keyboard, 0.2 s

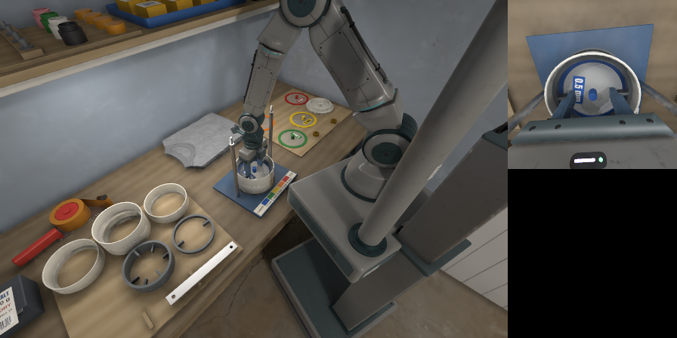R -18 655 625, 0 100 -1, 61 0 80, 63. Base. Camera 736, -2 73 69, 100 3 0

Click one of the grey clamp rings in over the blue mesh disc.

> f7 z13
